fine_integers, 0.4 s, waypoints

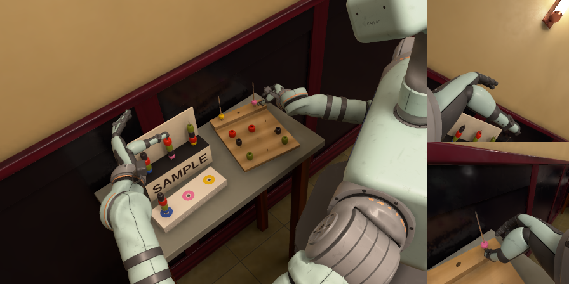R 452 -392 75, 76 5 -65, 7 -100 0, 21, tips 13 16 104, 13 63 105, 5 36 62. L 487 115 402, -7 -100 -4, -98 8 -19, 81, tips 13 10 103, 18 -89 104, 3 -89 105. Camera 17 538 962, 40 -56 -72, -87 -47 -12
45165,-39178,7540,-28222,-986,-13110,2094,1286,1594,10435,1315,6259,10524,535,3637,6202,48651,11485,40216,10810,-14114,12747,8060,1268,1026,10333,1784,-8897,10428,343,-8946,10526

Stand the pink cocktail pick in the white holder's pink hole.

48170,-39628,4908,-28243,-929,-13116,2098,1358,1634,10434,1311,6253,10526,536,3639,6214,48693,11517,40165,10808,-14111,12752,8060,1266,1025,10334,1784,-8896,10429,343,-8945,10527
